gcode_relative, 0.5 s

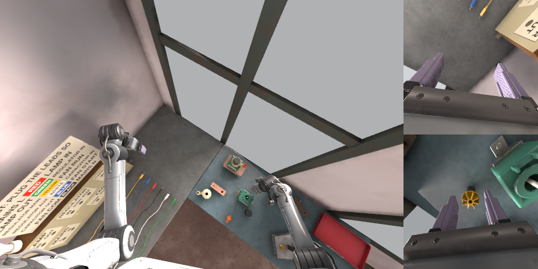R 337 -307 52, 0 0 -100, -56 83 0, 49. L 386 373 315, 0 0 -100, 0 100 0, 94. Base. Camera 215 9 1098, 36 6 -93, 16 -99 0

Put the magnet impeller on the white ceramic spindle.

T1 G91 G1 X0.0 Y-0.5 Z0.0 A0.0 B0.0 C0.0 S26.3
